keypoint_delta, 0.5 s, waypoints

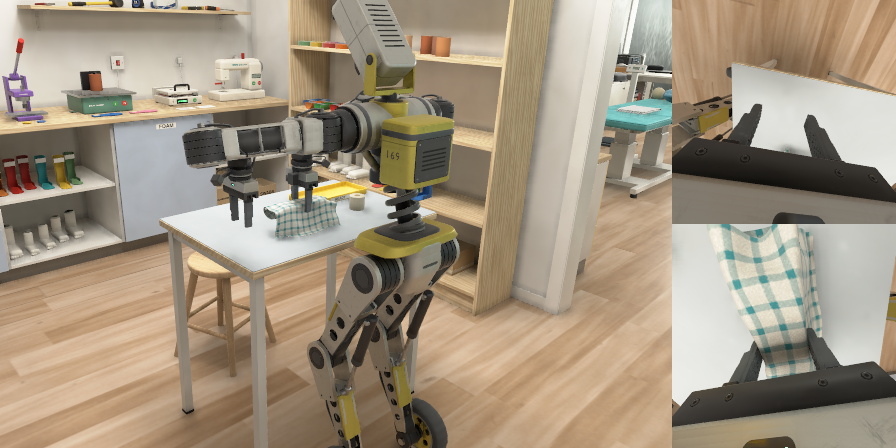R -97 576 1737, 0 100 0, 65 0 -76, 58. L -252 541 1495, 0 100 0, -65 0 76, 60. Base. Camera 651, 1 34 94, 100 -3 0

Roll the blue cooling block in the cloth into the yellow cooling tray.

R500479500507500492495500506 L500500500 B500500500
